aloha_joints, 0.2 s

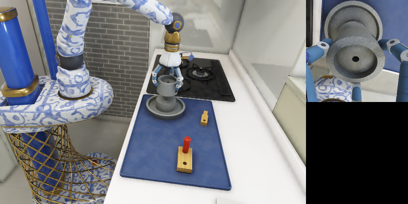R joints -123 -26 -126 104 -24 62 123, 475 -113 1008, 0 0 -100, -46 -89 1, 86, tips 0 -54 147, 43 24 147, -44 24 147. Torso joints 528. Base. Camera 259 -889 1429, 16 82 -55, 99 -16 5
[-2.143, -0.450, -2.206, 1.816, -0.411, 1.087, 2.140, 0.61, 0.000, -0.054, 0.147, 0.043, 0.024, 0.147, -0.044, 0.024, 0.147, 0.528, 0.000, 0.000, 0.000]

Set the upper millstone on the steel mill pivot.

[-2.135, -0.469, -2.168, 1.825, -0.436, 1.078, 2.230, 0.50, 0.000, -0.031, 0.144, 0.010, 0.006, 0.136, -0.010, 0.006, 0.137, 0.528, 0.000, 0.000, 0.000]
